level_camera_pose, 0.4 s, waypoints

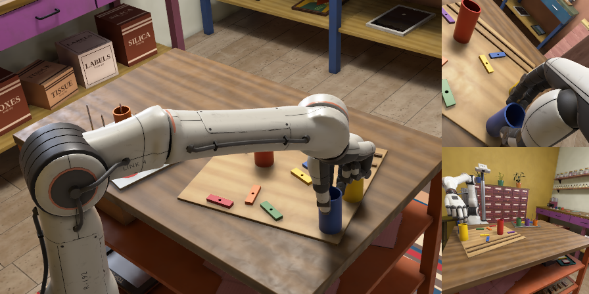R 143 809 956, 0 100 0, 40 0 92, 38, tips 22 36 176, 34 95 178, 8 95 178, -14 58 83, -30 58 75. Base. Camera 902, -6 57 82, 100 10 0
R536702489500600500540500592038t500500500i500500500m500500500r500500500l500500500 B500500500

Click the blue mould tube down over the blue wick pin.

R530693493500600499539501592023t501524494i498487497m500487496r499502497l500501497
